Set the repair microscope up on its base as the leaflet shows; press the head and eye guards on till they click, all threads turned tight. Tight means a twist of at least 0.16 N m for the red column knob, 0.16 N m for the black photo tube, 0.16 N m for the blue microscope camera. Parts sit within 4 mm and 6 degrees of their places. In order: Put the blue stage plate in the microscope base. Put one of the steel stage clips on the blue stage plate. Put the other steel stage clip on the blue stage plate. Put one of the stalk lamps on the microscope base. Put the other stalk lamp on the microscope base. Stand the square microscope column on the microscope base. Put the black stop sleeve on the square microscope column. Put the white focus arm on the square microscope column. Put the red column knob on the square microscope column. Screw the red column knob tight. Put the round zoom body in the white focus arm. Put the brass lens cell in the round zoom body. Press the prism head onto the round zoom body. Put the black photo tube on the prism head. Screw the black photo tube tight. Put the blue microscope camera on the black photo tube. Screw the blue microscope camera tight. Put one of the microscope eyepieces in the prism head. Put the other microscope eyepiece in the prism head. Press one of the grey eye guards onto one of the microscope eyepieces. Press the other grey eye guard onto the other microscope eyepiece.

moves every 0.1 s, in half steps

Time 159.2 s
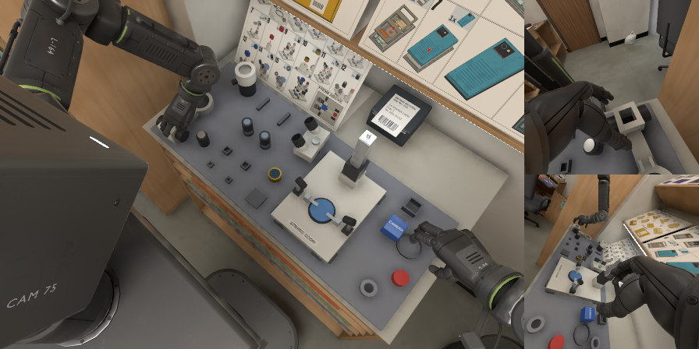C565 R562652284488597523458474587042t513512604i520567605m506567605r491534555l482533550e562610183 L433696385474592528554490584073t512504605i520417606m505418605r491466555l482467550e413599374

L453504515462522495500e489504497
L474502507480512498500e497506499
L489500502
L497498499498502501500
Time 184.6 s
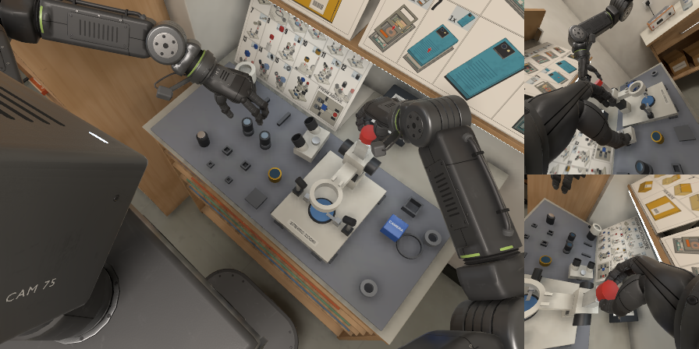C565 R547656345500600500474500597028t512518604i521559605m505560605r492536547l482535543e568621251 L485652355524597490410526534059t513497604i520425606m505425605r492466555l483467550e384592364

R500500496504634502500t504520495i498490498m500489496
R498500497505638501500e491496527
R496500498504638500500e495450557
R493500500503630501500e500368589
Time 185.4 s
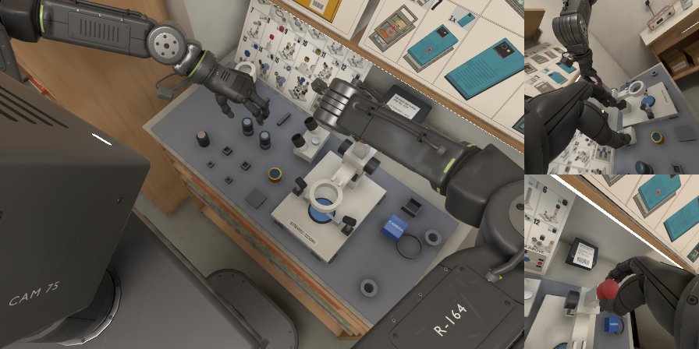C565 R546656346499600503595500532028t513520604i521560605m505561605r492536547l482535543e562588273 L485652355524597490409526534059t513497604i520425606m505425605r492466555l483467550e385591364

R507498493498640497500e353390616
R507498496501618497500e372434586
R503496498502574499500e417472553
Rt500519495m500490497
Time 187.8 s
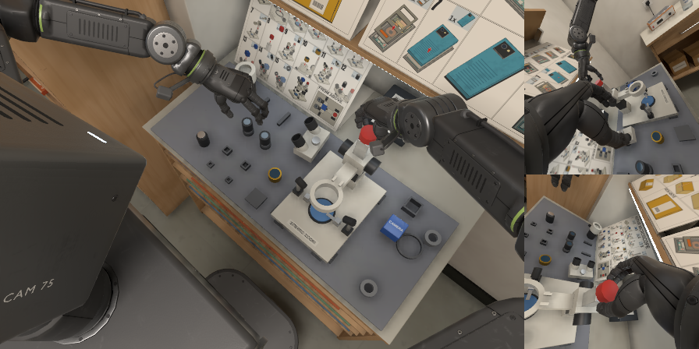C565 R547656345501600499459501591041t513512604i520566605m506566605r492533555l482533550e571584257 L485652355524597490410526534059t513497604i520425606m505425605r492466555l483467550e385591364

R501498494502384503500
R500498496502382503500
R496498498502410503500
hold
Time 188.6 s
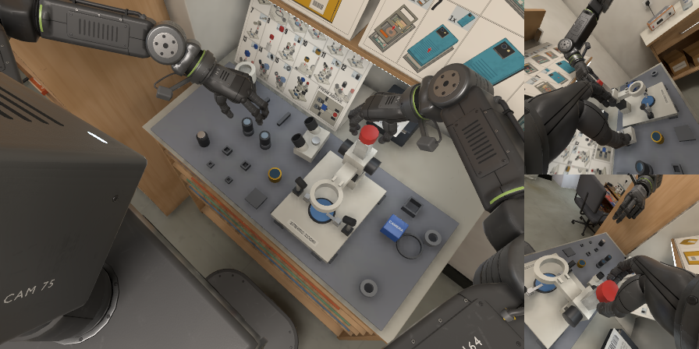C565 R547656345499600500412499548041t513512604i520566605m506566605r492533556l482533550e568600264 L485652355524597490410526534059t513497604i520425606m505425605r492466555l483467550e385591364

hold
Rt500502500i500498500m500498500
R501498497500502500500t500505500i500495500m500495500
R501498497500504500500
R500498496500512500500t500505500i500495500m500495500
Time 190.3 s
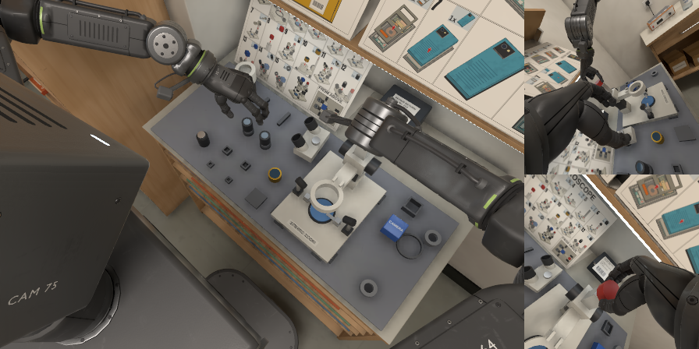C565 R547656345499600502563499578028t512519604i520559605m506561605r492533550l483533545e569587261 L485652355524597490410526534059t513497604i520425606m505425605r492466555l483467550e384592364

R499498498502626499500e424448603
R498498497502626499500e404430608
R500496496499626498500t503521494r499501499l500501499e387428607
R501496494499626498500e384448597
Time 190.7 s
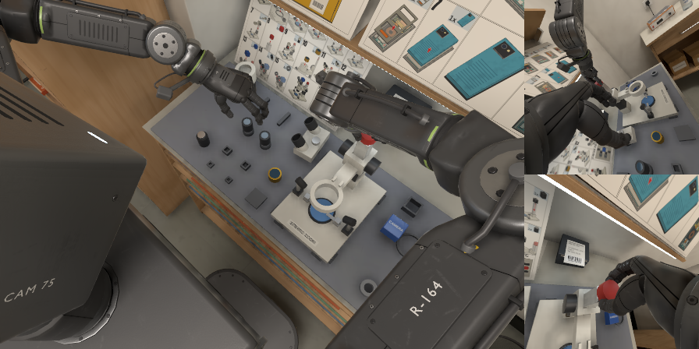C565 R547657345500600503599499516028t512519604i520559605m506560605r492534548l482533544e556577278 L485652356524597490410526534059t513497604i520425606m505425605r492466555l483467550e384592364

R500496496499620498500e387468583
R498496497502586499500e418486557
Rt503521494m499488496r500501499l500501500
hold
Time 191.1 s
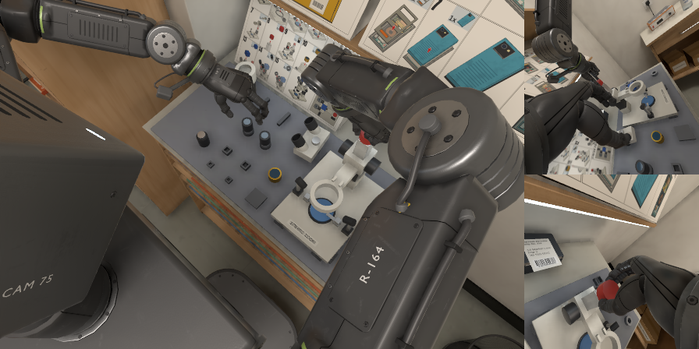C565 R547657346502600503596499471028t513519604i520559605m506560605r491534548l482534543e542573288 L485652356524597490410526534059t513497604i520425606m505425605r492466555l483467550e384592364

R500496496t502515496i499493498m499491497
Rr500501499l500501499
hold
Rr500501499
hold
R499496494
hold
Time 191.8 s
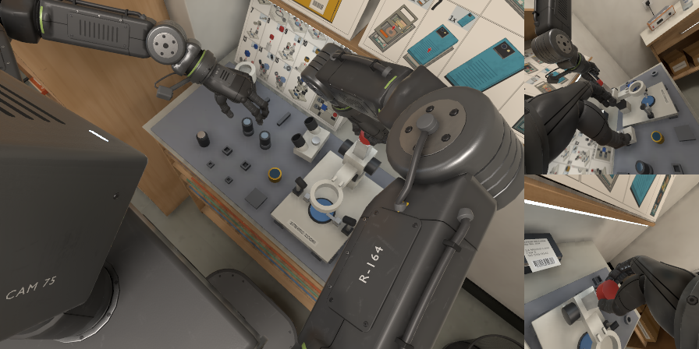C565 R547656345502600503595499470029t513518604i520559605m505560605r492536546l482535542e541573289 L485652356524597490410526534059t513497604i520425606m505425605r492466555l483467550e384592364

hold
Rt501517496i499491498m500490497
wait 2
R500496496500498500500t501509498i499496499m499495498
R500496496499488498500t500500499i499500500m499500500
R500496496499454498500t500499500i500501500m500501500e535502476
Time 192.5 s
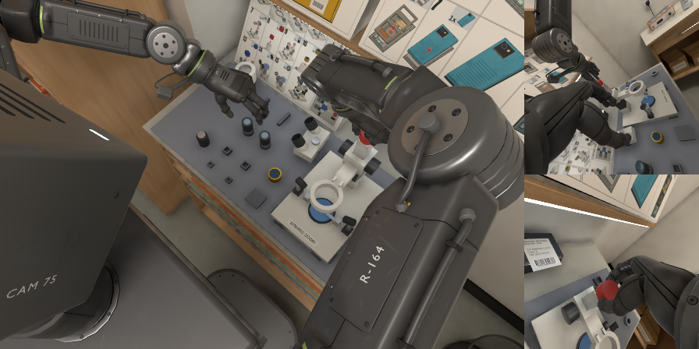C565 R547656345502600503597498474031t514517604i520560605m505561606r492536546l482535542e541572289 L485652356524597490410526534059t513497604i520425606m505425605r492466555l483467550e384592364

R501496494499418498500t500499500i500502500m500502500
R501498494500392500500t499498500i500502500m500502500
R500498496500380500500t499498500i500503500m500503500e583504428
R498500497498376501500t499496500i500504500m500504500r500500501l500499503e602536410
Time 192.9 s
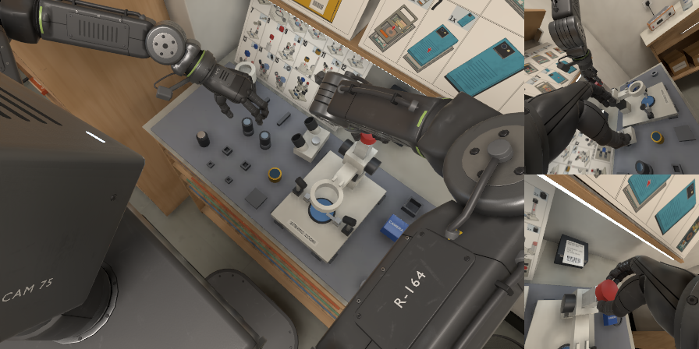C565 R547656345501600503594498535036t513515604i520563605m505564606r492536546l482535542e551571280 L485652355524597490410526534059t513497604i520425606m505425605r492466555l483467550e384592364

R501498497499376498500t499497500r500498505l500499502
R502498496502376499500r500499504l501498505
R501498497502376499500r500499506l500499502
R500498496500374500500l501499504e546512430
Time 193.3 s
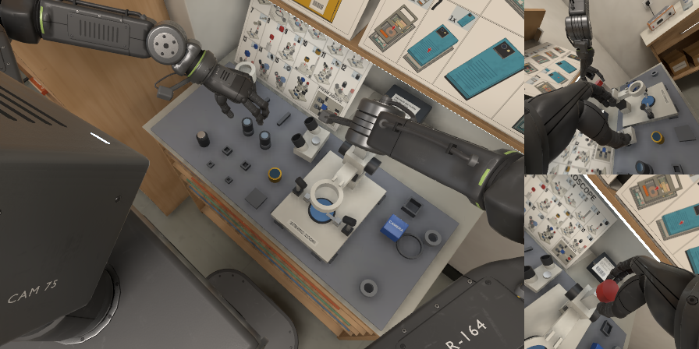C565 R547656345500600502555499583041t513512604i520566605m505566606r492534551l482534546e564575266 L485652355524597490410526534059t513497604i520425606m505425605r492466555l483467550e384592364

R500498496500376500500r500499504l500499503e533512447
R502498496501388502500r500500502e518504468
R503496501503404501500e517524478
R502494503504412500500r500500501l500500501e525570473
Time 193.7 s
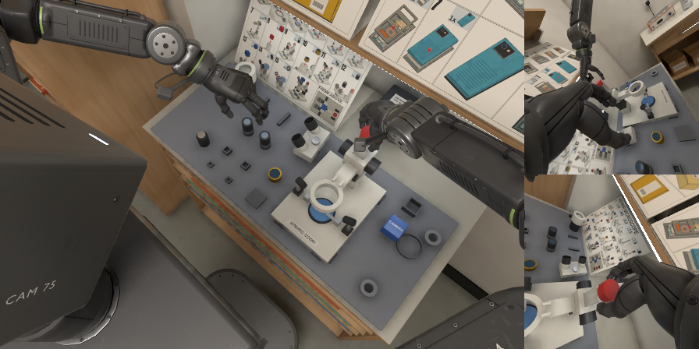C565 R547656345500600499485501599041t513512604i520566605m505566606r492534555l482533549e569576259 L485652355524597490410526534059t513497604i520425606m505425605r492466555l483467550e384592364

R501496502503406501500
R502498496501394502500
R502498496502384503500
R500498496502382503500
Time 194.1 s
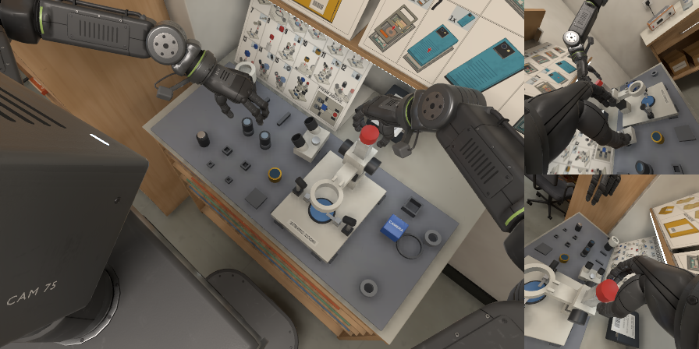C565 R548656345501600499438501578041t513512604i520566605m505566606r492534556l482533550e571594257 L485652355524597490410526534059t513497604i520425606m505425605r492466555l483467550e384592364

R496498498502410503500
hold
hold
hold
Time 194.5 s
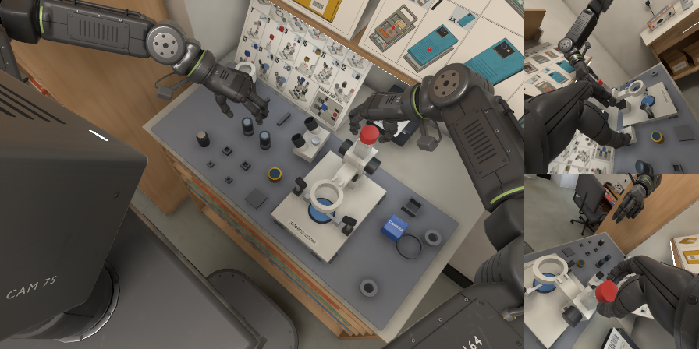C565 R547656345499600500413499549041t513512604i520566605m505566606r492534556l482533550e568600263 L485652356524597490410526534059t513497604i520425606m505425605r492466555l483467550e384592364

hold
hold
hold
hold
R502500499
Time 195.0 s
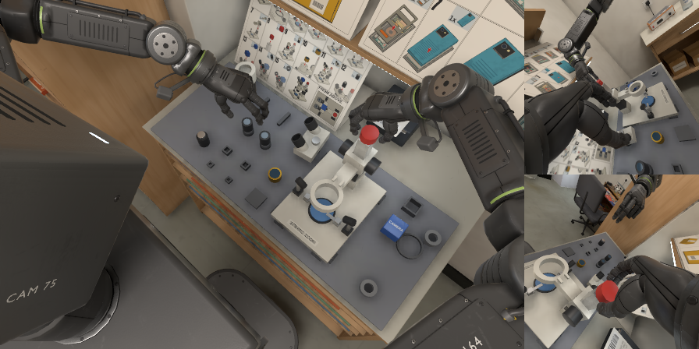C565 R547656345499600500413500549041t513512604i520566605m505566606r492534556l482533550e568600263 L485652355524597490410526534059t513497604i520425606m505425605r492466555l483467550e384592364

hold
R501502497
hold
hold
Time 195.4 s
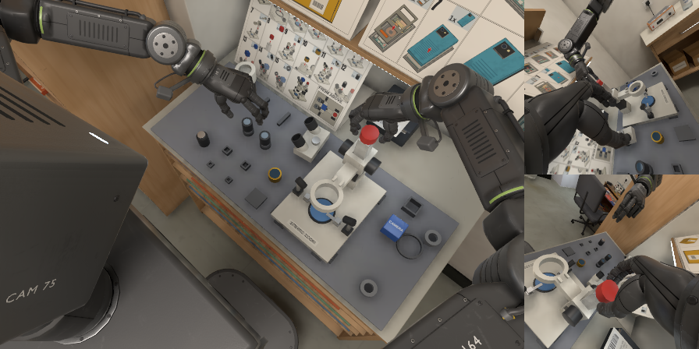C565 R547656346499600500413500549041t513512604i520566605m505566606r492534556l482533550e568600264 L485652355524597490410526534059t513497604i520425606m505425605r492466555l483467550e384592364

hold
Rt500502500i500498500m500497499
R501498497500502500500t500505500i500495500m500494499
R501498497500504500500m500495500
R501498497500512500500t500504500i500495500m500496500
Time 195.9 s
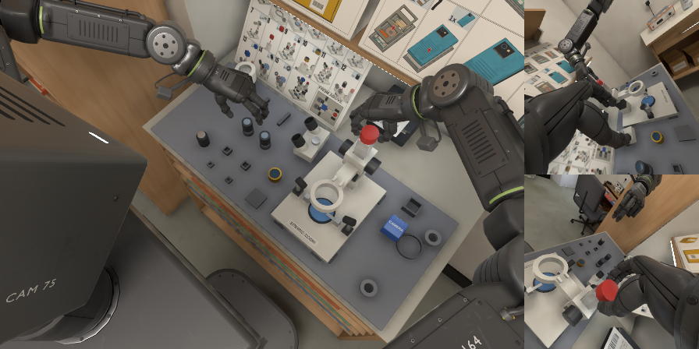C565 R547656346499600499413500549035t513515604i520563605m505563605r492534556l482533550e568600264 L485652355524597490410526534059t513497604i520425606m505425605r492466555l483467550e384592364

R500498496500546500500t500504500i500495500m500496500e517480471
R500498496502582499500t500499500i500499500m500495500
R500498496503604501500t501500500i500499500m500499500
R500498496504608502500t502509499i499496499m500497499r500500499l501500499e511412472
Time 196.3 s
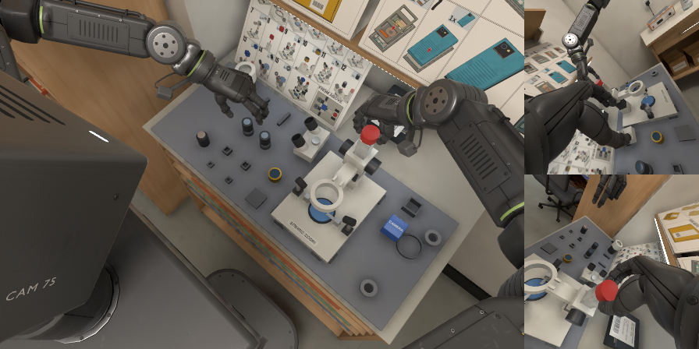C565 R548656346501600499432501573032t512515604i520560606m505560606r492534556l482533550e571595258 L485652356524597490410526534059t513497604i520425606m505425605r492466555l483467550e384592364

R499498494505604504500t503518496i499492498m500494497r500500497l501500498e498404492
R496498493504598502500t502522494i499490497m499490496e496440498
R494498494502594503500t502520495l501500498e498488501
R498496497504602502500t502520495i498488498m500489497r500500498l501500498e500520504
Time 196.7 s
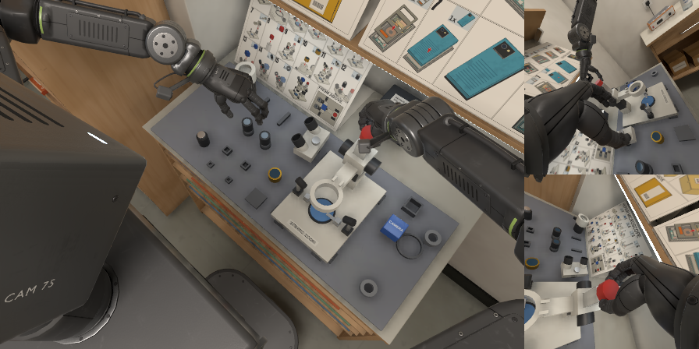C565 R547657345500600500492500600028t512519604i521559605m505560605r492534553l483533548e571584256 L485652356524597490410526534059t513497604i520425606m505425605r492466555l483467550e384592364

R502496499506614501500i498489498r500500498
R502496499505622501500t504520495r500500498l500500498e481524545
R500496500504626500500r500500498l500500498e465506569
R497496499504626500500e449482585
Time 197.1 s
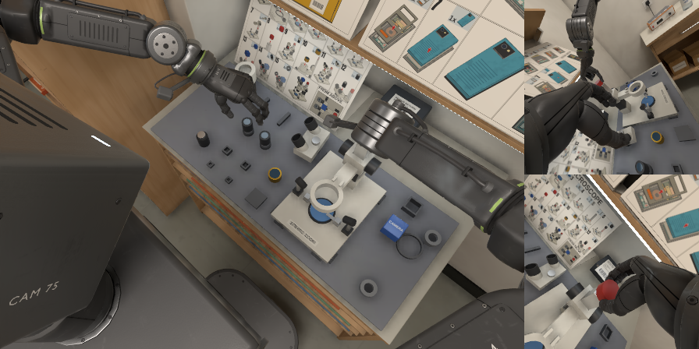C565 R547657345499600502556499583029t512518604i521559606m506560605r492533551l483533546e569587261 L485652355524597490409526534059t513497604i520425606m505425605r492466555l483467550e384592364

R497496499502626499500i498489497m499489496r500500498l500501498e424450603
R499498498501626497500e404432608
R500496496499626498500e387430607
R500496496499626498500t504520494r500501499l500501499e385452596
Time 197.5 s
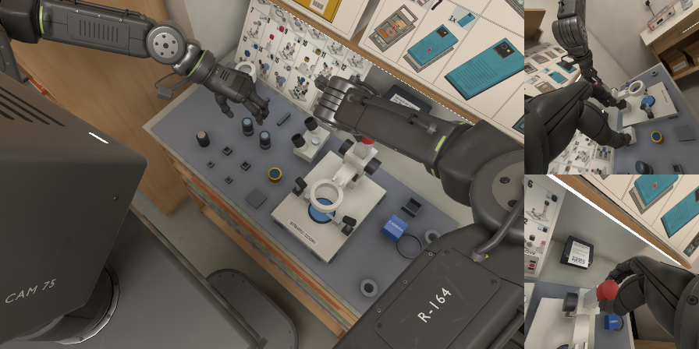C565 R547657346500600503597499525028t512518604i520559605m505559605r492533549l482534544e556578278 L485652355524597490410526534059t513497604i520425606m505425605r492466555l483467550e384592364

R500494496499618498500e389468582
R499494498502584499500e419482555
R499494498502546499500
Rr499501499l500501500
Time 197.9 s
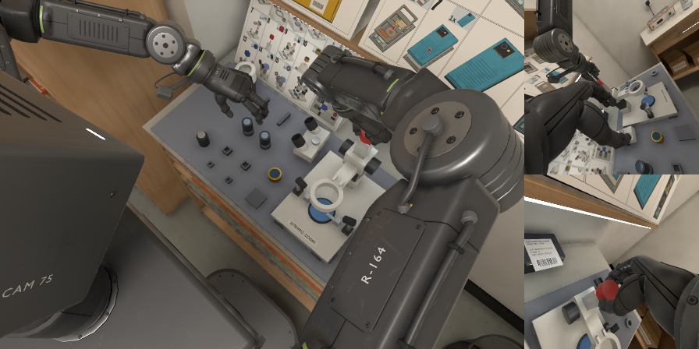C565 R548657346502600503596499472028t512518604i520559605m505559605r492534548l482534543e542573289 L485652356524597490410526534059t513497604i520425606m505425605r492466555l483467550e384592364

Rt503514497i499492498m500493498
hold
R498496497r500501499
R498496497
